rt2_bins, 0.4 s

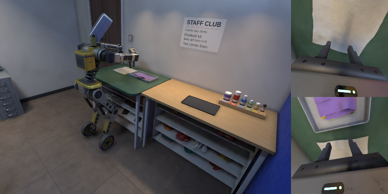R 555 -47 894, 10 -1 -99, -99 4 -10, 54. L 571 160 893, 11 -1 -99, -99 4 -11, 55. Base. Camera -845 -1287 1451, 72 51 -47, 61 -79 6

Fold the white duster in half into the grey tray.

0 138 160 119 130 149 129 129 138 159 119 129 149 128 129 128 128 128
